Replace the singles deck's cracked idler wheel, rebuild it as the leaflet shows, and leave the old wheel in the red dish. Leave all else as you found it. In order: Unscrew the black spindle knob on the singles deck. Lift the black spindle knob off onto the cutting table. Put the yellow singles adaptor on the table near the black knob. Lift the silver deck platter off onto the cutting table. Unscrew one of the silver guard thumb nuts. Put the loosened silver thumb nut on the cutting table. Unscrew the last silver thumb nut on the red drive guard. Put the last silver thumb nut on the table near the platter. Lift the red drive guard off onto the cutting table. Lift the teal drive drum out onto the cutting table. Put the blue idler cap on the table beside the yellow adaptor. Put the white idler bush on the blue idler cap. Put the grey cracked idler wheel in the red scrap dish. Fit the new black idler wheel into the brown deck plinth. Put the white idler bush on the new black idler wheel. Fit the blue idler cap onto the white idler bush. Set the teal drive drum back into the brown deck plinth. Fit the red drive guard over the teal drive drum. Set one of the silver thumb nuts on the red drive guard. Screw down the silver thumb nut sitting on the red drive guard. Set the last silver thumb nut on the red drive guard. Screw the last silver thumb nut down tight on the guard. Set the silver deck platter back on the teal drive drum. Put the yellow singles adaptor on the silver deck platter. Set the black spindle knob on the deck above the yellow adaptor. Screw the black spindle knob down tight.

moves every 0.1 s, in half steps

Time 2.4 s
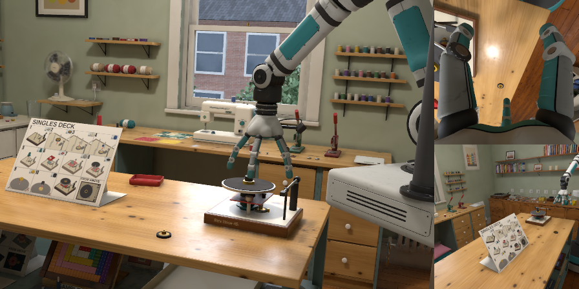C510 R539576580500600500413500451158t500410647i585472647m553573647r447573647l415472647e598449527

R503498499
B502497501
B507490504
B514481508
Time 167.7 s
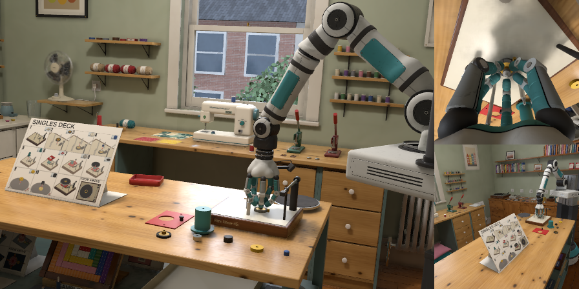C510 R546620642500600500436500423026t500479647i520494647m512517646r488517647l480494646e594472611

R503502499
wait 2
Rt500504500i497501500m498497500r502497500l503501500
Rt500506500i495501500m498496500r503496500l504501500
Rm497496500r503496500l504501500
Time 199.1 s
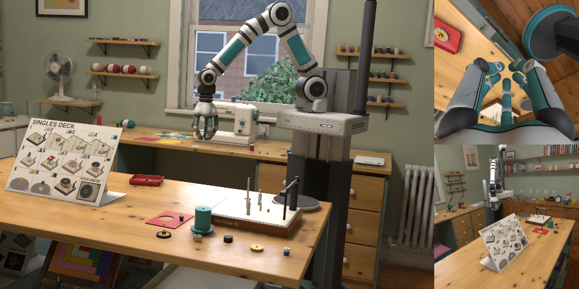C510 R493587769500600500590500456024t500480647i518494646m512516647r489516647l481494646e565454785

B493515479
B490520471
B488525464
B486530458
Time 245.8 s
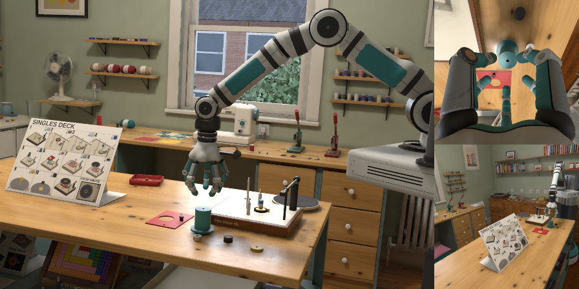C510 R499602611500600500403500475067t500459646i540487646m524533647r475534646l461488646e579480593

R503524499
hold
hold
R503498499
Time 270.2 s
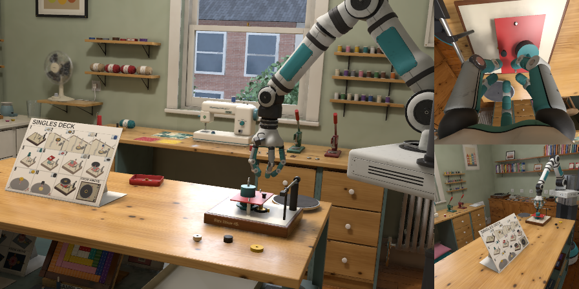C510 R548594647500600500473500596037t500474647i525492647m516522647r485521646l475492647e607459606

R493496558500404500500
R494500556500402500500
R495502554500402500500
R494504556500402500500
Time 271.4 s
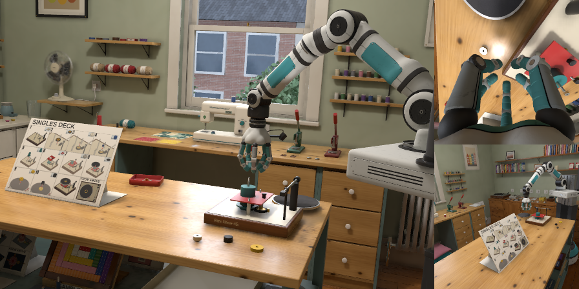C510 R542600684500600500436500423037t500474647i525492647m516522647r484521646l475492647e600476626

R492522555500402500500
R494524556502402501500
R495532554502404501500
R493540553501404503500
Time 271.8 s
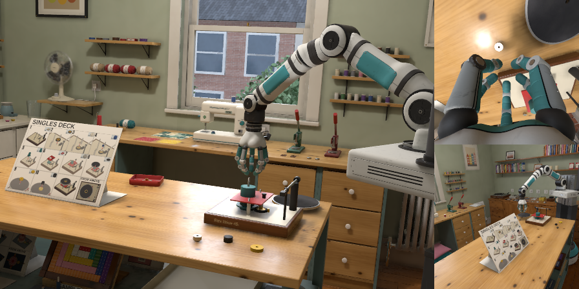C510 R540606696501600500503500400037t500474647i525492647m516522647r484521646l475492647e597487633

R497548541499426502500
R500550522502462501500
R501538506502488501500
R503514499502498501500
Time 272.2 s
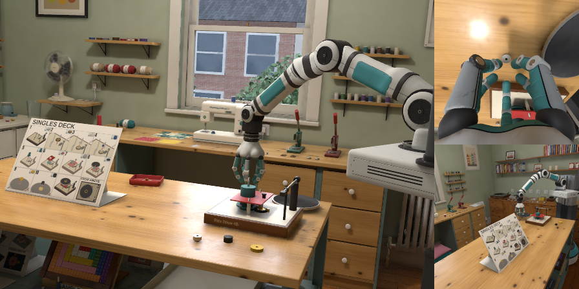C510 R539616702501600499537499407037t500474647i525492647m516522647r484521646l475492647e595497638

R503500499
hold
hold
hold
hold
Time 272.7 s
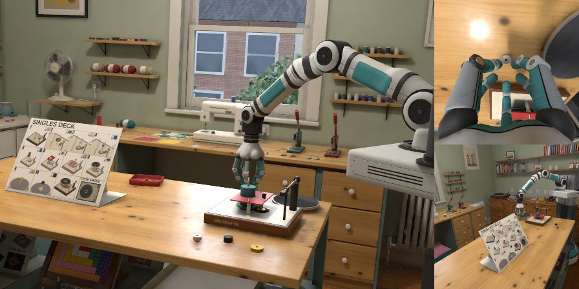C510 R539616702500600500537500407037t500474647i525492647m516522647r484521646l475492647e595497638

R503514499
R503532499
R503552499
R503558499
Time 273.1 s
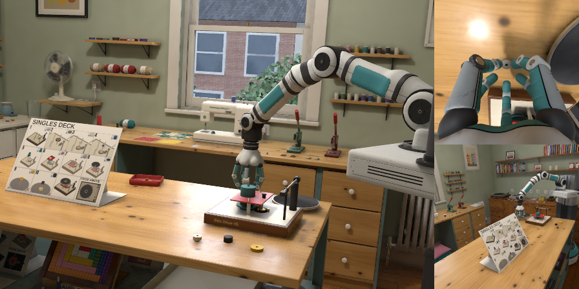C510 R539623702500600500537500407037t500474647i525492647m516522647r484521646l475492647e594501639

R503552499
R503536499
R503524499
R503516499
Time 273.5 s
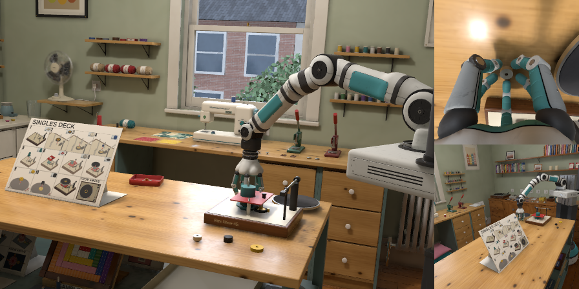C510 R539632702500600500537500407037t500474647i525492647m516522647r484521646l475492647e593508641

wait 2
R503498499
hold
Rt500502500i498501500m499498500r501499500l502501500
Rt500506500i494502500m497495500r503496500l505502500
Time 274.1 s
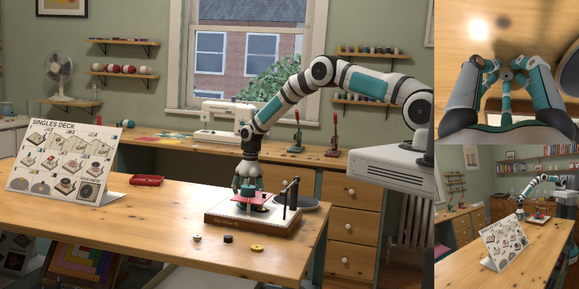C510 R539633702500600500537500407036t500475647i524492647m515521647r485521647l476492647e593508641

Rt500509500i491503500m495493500r505493500l508503500
Rt500506500i494502500m497496500l505502500
Rt500506500i494502500m496495500l505502500
Rt500503498i496501498m498497498r502497498l503501498
Rt500507496i489503494m494492495r506491495l510503495
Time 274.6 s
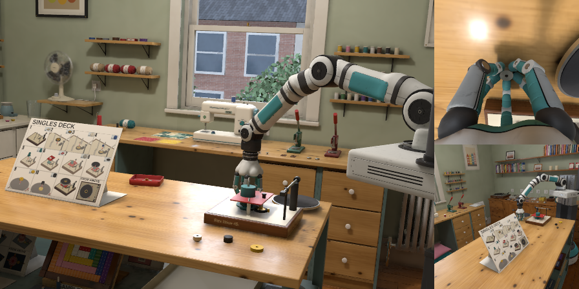C510 R539633702500600500537500407023t500481648i518494648m512516647r488517647l481494647e593508641

Rt500512493i483505489m490487490r510486490l516505490
Rt500513493i482506489m489485490r512484489l518505490
Rm490486490
hold
hold
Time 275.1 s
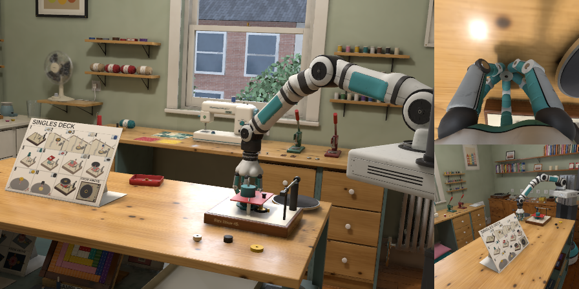C510 R539633702500600500537500407021t500483646i517494646m510514646r488516646l482495646e593508641

R501480498
R503462492
R506444473500498500500
R511434452500496500500
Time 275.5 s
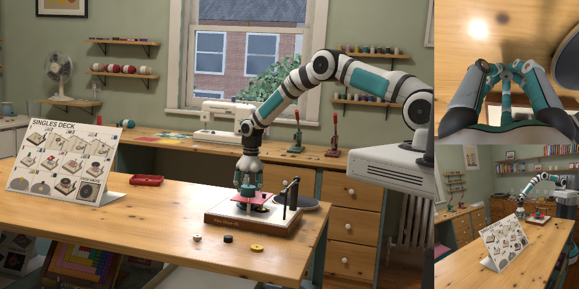C510 R539627699500600500537500407021t500483646i517494646m510514646r488516646l482495646e594502639

R514428432500494500500
R517430420500494500500
R517434413498492499500
R519440410498492499500
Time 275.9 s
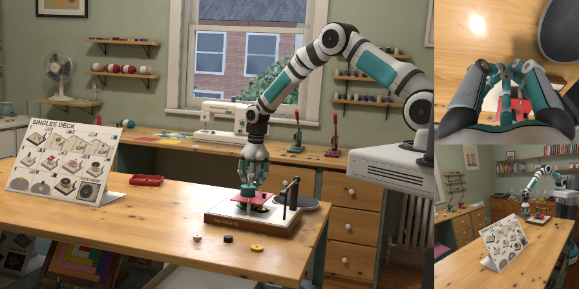C510 R542612683500600501542501409021t500483646i517494646m510514646r488516646l482495646e597482629

R519446407498492499500
R518452408498494499500i484507490m491487491l517504490
R516470419498494499500
R513490437
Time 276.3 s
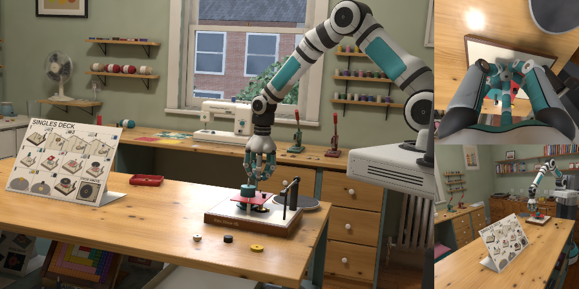C510 R545603664500600501546500411021t500483646i517494646m511514646r488516646l482495646e601468617

R509514465497498501500
R506528487
R504522498
R503506499500500500500
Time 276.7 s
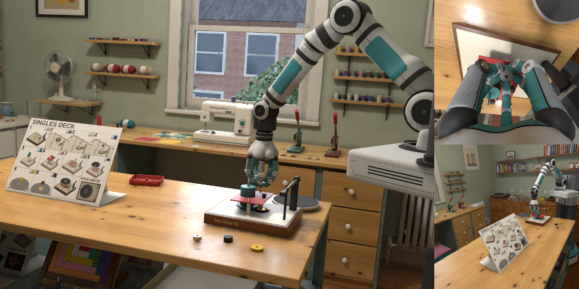C510 R546607659500600499547499412021t500483646i517494646m511514646r488516646l482495646e600469617

hold
R503498499
hold
R502500501
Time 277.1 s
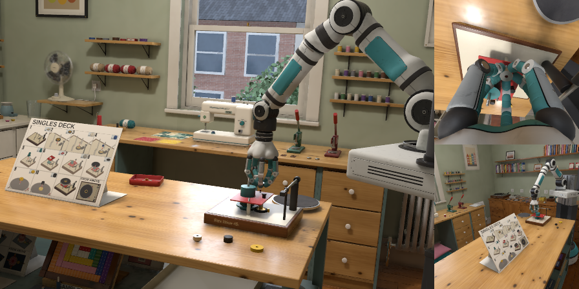C510 R546607659500600500547500412021t500483646i517494646m511514646r488516646l482495646e600469617

R502502501
R503506499
R503508499
R503508499
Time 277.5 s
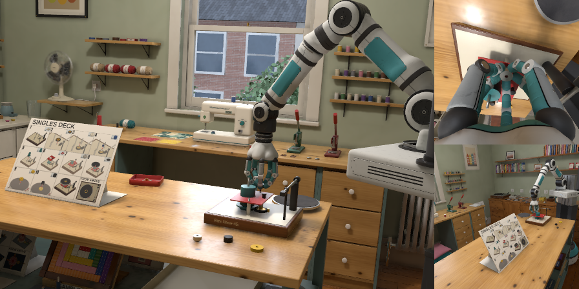C510 R546609659500600500547500412021t500483646i517494646m511514646r488516646l482495646e599470617

R503508499
R504510501
R504510501
R503504499
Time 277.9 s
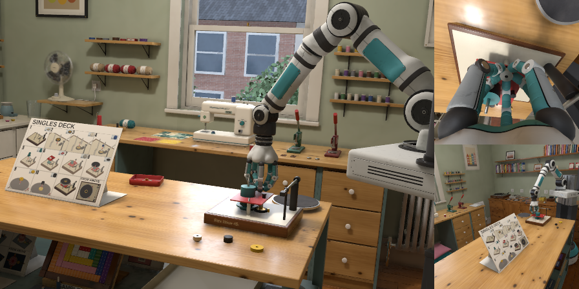C510 R546611659500600500547499412021t500483646i517495646m510515646r488516646l482495646e598471618

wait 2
Rt500509495i488506493m493490494r510489492l513502493
Rt500503499i496502498m498497498r503496498l505501498
Rt500499500i501500500m500501500r499500500l499500500
hold
Rt500499500m500500499r499500500
Rt500499500i501500500m501500500r500500499l500499500
Rt500497500i503499500m502502500r499502500l498499500
Rt500493500i507497500m504505500r497505500l493497500
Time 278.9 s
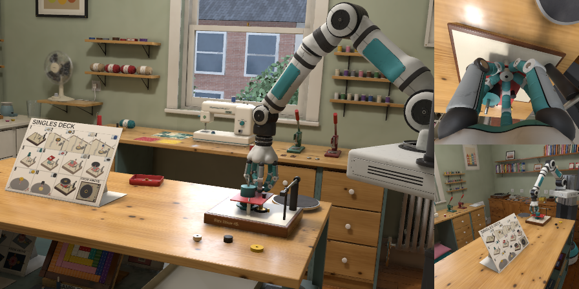C510 R546611659500600500547500412026t500480647i519494647m512517646r486518647l480494646e598471618

Ri506498500m504505500r497506500l493497500
Rr498503500l496498500
Rr500501500
hold
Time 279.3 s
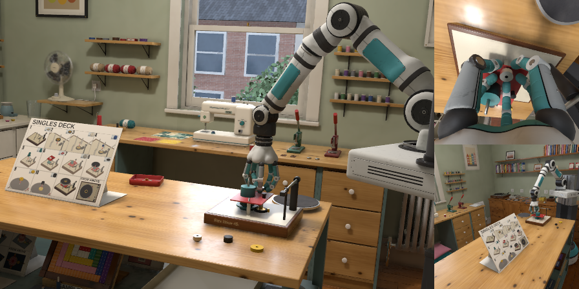C510 R546611659500600500547500412038t500474647i525492647m516522646r484522647l474492646e598471618

R503496499
R503488499
R502478497
R501474498
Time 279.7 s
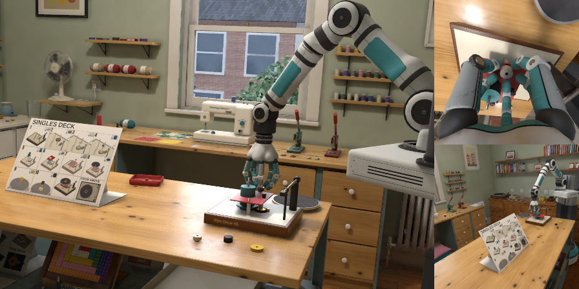C510 R546608659500600500547500412037t500474647i525492647m516522646r484522647l474492646e599470617

R503476499
R502484501
hold
R503498499
hold
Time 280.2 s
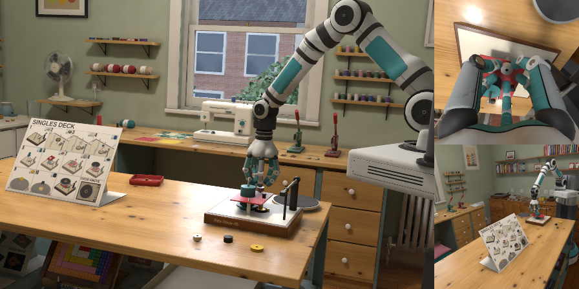C510 R546606659500600500547500412037t500474647i525492647m516522646r484522647l474492646e600468616

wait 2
Rt500504500i497501500m498498500r502497500l503501500
Rt500507500i493502500m496495500r504494500l506502500
Rt500510500i490503500m494492500r506492500l509503500
Rt500505500i495502500m494492500r503496500l509503500
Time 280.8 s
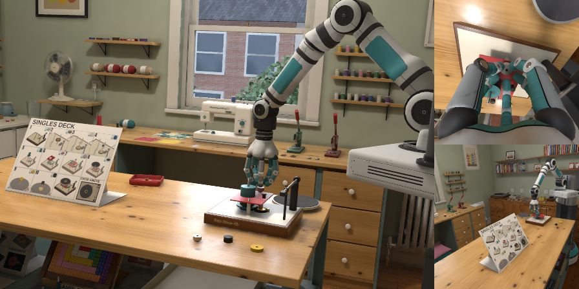C510 R546606659500600500547500412023t500482647i518494647m512517647r488516647l480494647e600468616

Rt500505500i494502500m497496500r503495500l505502500
Rt500501499i498501499m500499499r501498499l501500499
Rt500505498i493502497m497496497r504494497l505502497
Rt500501500i498500500m499499500r501499500l501500500
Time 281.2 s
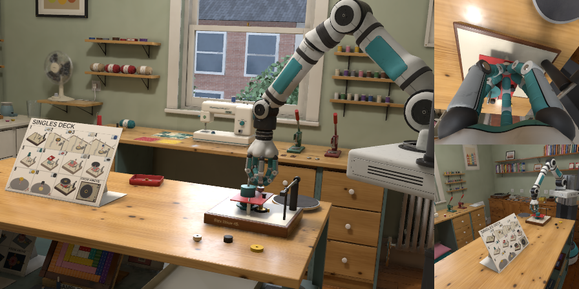C510 R546606659500600500547500412014t500486646i513496646m509512645r491512645l485495645e600468616

Rt500502499i496501498m498497499r503497498l503501499
Rt500506497i491503495m495493496r506493495l508503496
Rt500511494i484505490m491487491r510487490l515505491
hold
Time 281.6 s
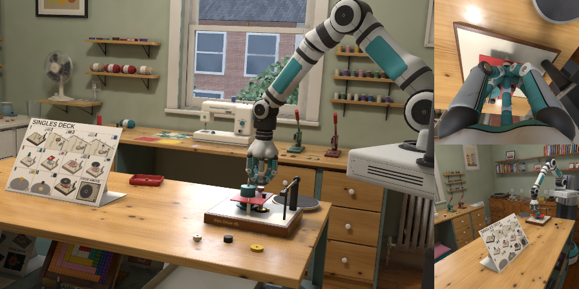C510 R546606659500600500547500412004t500490644i509497643m506509643r495508643l490497643e600468616

Rt500502499i496501498m498497498r502497498l503501498
R503498499502492501500t500495503i506498503m503504503r496505504l495499503
R503498499502478501500i506499503m502503503r496504504
R503502499500476500500
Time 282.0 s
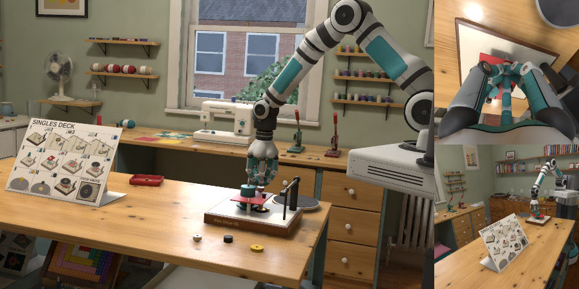C510 R546606659500600500556500417013t500485647i513496646m508512646r492511646l487496646e601468616

R502514501
R502516501500522500500i500499501r500501500
R503508499500566500500
R503506499500596500500r499501501
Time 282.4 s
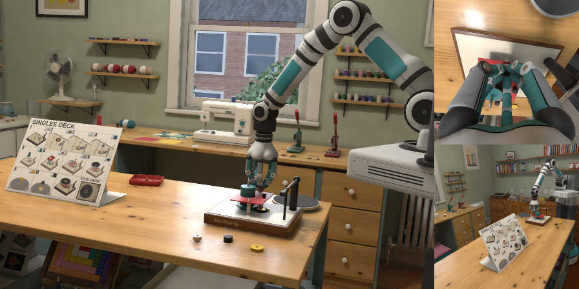C510 R546608659500600500531500405013t500485647i514495647m509512647r493512645l486496646e600469617

R503506499500608500500
R503506499500610500500r498501502
R503506499500610500500r497501502
R503506499500610500500i500501499
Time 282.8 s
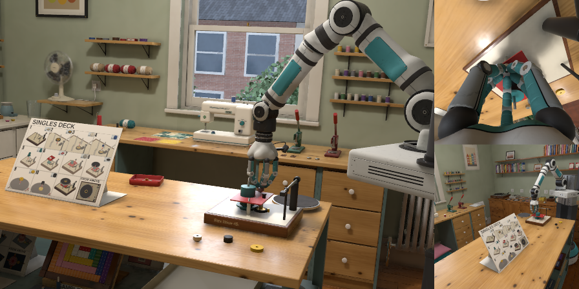C510 R546608659500600500462500407013t500485647i514495647m509512647r493511646l486496646e600469617

R504506501500610500500r496501502
R504506501500610500500
R504506501500610500500i499502499r495502503
R504506501500610500500
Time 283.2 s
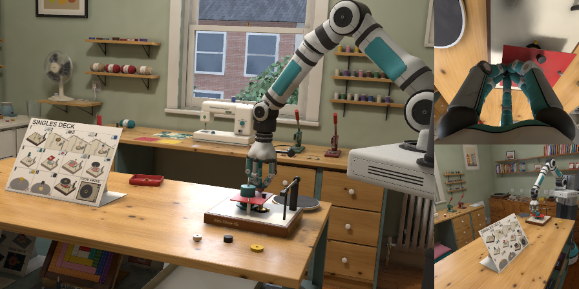C510 R546608659500600500404500473012t500485647i515494647m509512647r493511645l486496646e600469617

R504504498500608500500r494503503
R504506498500608500500t500501500i498503499r494503504
R504506501498610499500r494503504
R506506499498610499500r494504504
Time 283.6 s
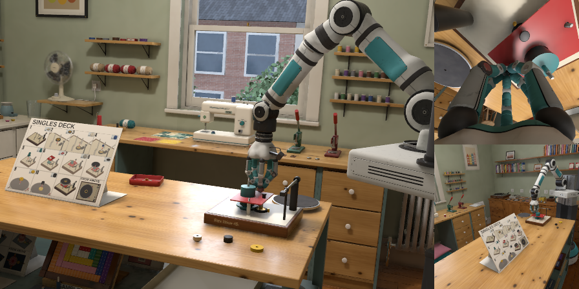C510 R546608659500600500413500550012t500485647i515496647m509512647r493510646l485496646e600469617

R506506499498610499500t500501499i497502499r493505504
R504506498500610500500
R504506498500610500500i497501499l501500500
R506506499498608499500r493506504
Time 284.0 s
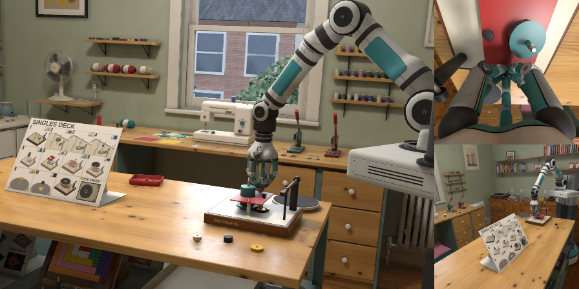C510 R546608659500600501475499597012t500486646i514496647m509512647r492510646l484496647e600469617

R506506499498608499500t500499500r493507504
R507506497500610500500l503500499
R505506496499610502500
R504506498499610502500i498500499r494508504
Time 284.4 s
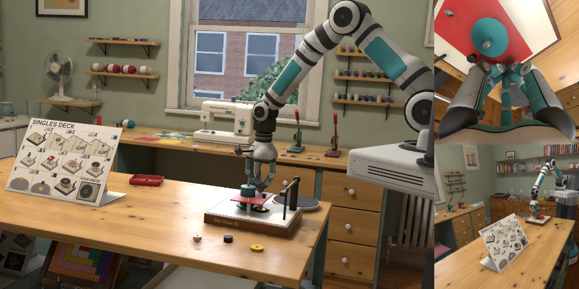C510 R546608659500600500552500585013t500485646i513497646m509512647r491511646l484496647e600469617

R504506498500610500500l504499499
R504506498500610500500i499499500r494507505
R504506498499610502500l505499499
R506506499499610502500i500499500
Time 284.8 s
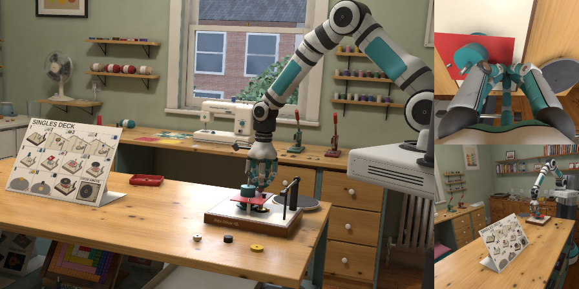C510 R546608659500600500598500522014t500485646i513496646m509512647r492512647l485495647e600469617

R506508499500608500500i501499500
R504506498500604500500l504500498
R504498498500570500500r493507504
R504488498500524500500l503501498
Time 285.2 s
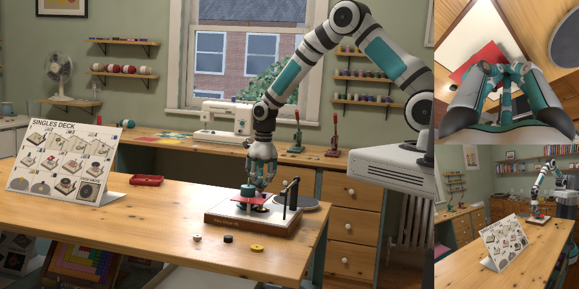C510 R546607659501600500593499463017t500485646i513495646m509512647r489515649l488495646e600469617

R504488498500466500500
R504492498501420503500r503497498l498501500
R504496501499398502500r505495497
R503498502500392500500r505494497
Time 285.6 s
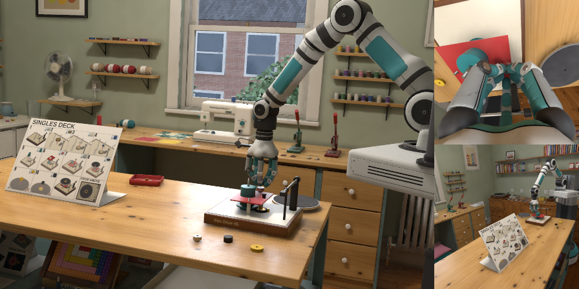C510 R546606659500600500598500520016t500485646i514495646m509512647r489514648l487496646e601468616

R502498501500392500500
R501498498500392500500
R503498499500392500500r501499499
R503498499499392502500
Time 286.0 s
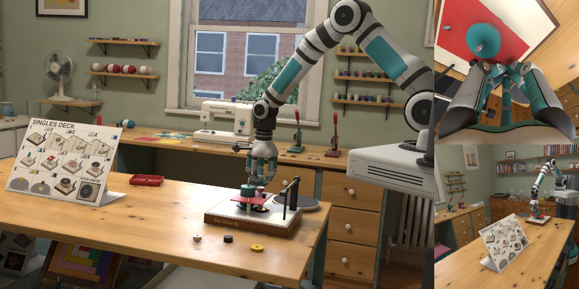C510 R546606659500600500553500585014t500485646i514495646m509512647r491512647l486496646e600468616

R503498499499392502500
R503498499500392500500
R503498499500392500500
R503498499500394500500
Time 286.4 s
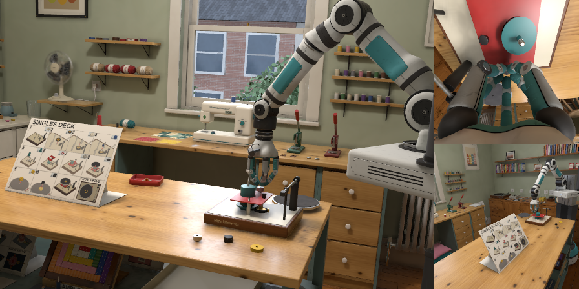C510 R546606659500600500486500599013t500485646i514495646m509512647r491512646l486496646e600468616

R504498501500394500500
R503498499500392500500
R503498499500392500500
R503498499500392500500
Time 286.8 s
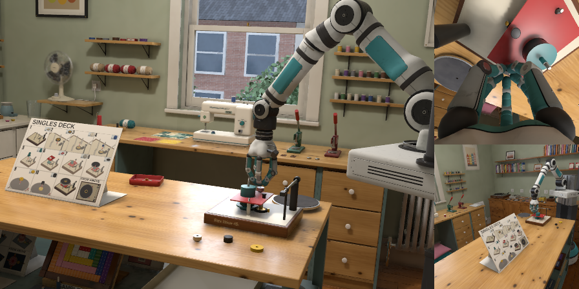C510 R546606659500600500419500559013t500485646i514495646m509512647r491512646l486496646e600468616

R502498501500392500500
R502500501500392500500
R503500499500392500500
R503498499500392500500
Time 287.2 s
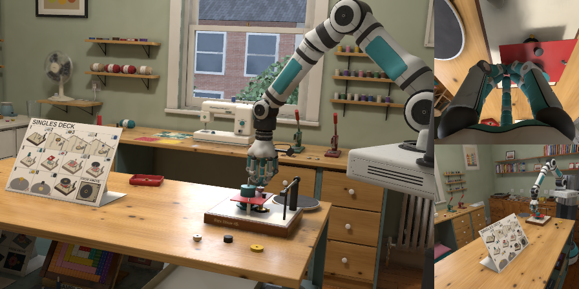C510 R546606659500600500404500473013t500485646i514495646m509512647r491512646l486496646e600468616

R503496499500394500500
R503498499500394500500
R503498499500392500500
R503498499500392500500
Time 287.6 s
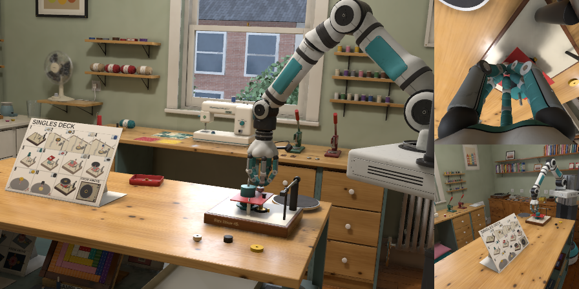C510 R546606659500600500452500412013t500485646i514495646m509512647r491512646l486496646e600468616

R503498499500392500500
R503498499500392500500
R503498499499392502500
R503498499499392502500
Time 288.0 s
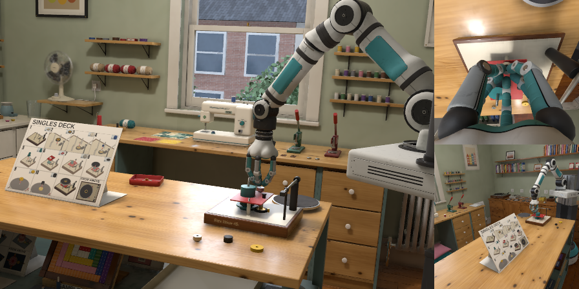C510 R546606659500600500529500404013t500485646i514495646m509512647r491512646l486496646e600468616

R504498501500410500500
R503498499500450500500
hold
hold
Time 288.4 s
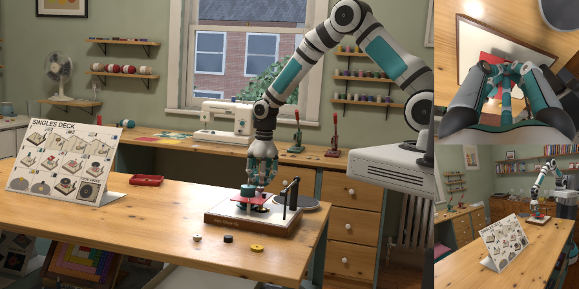C510 R546606659500600500558500419013t500485646i514495646m509512647r491512646l486496646e600468616

R503508499
R504518501500508500500
R502514501500544500500
R503506499502584501500i501500501
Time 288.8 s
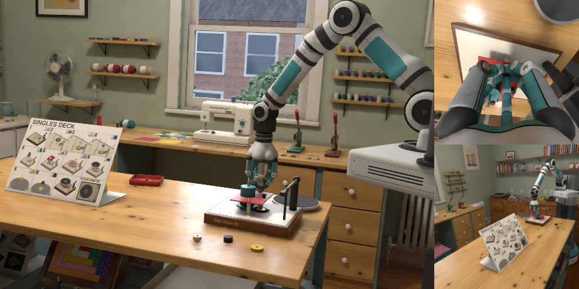C510 R546608659500600500539500408015t500485646i513495645m509512647r492513647l486496646e600469617

R503506499502604501500
R503506499500608500500i502500502
R503506499500610500500
R503506499500610500500i503500502r499498499
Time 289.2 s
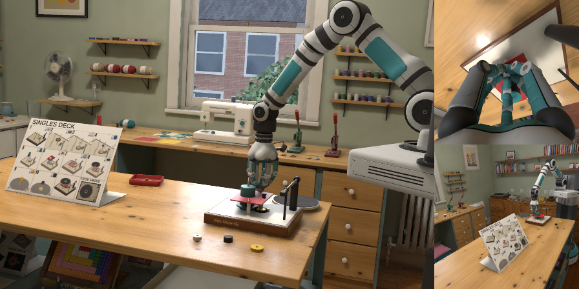C510 R546608659500600500471500404015t500485646i513495646m509512647r492513647l486496646e600469617

R503506499499610502500r499497499
R503506499499610502500
R503506499500610500500
R501506498500608500500i504501503
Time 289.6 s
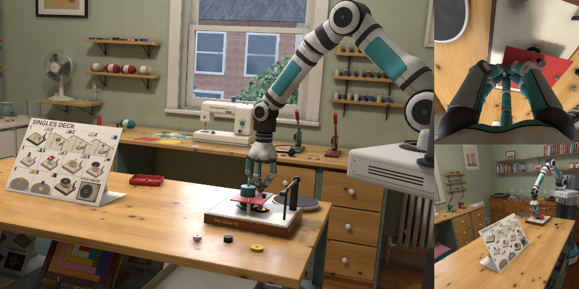C510 R546608659500600500411500454014t500485646i513495646m509512647r490512647l486496646e600470617

R503506499502608501500
R503506499502610501500r501498500
R503506499500610500500i505501503
R502506501500610500500r502498500
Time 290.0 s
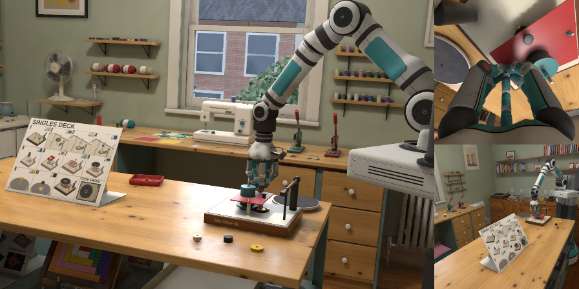C510 R546608659501600500409501541014t500485646i512495646m509512647r490511647l486496646e600469617

R502508501500610500500r502499499
R503508499502608501500i506502503r502499499
R504508501502608501500
R504508501500610500500i507502503
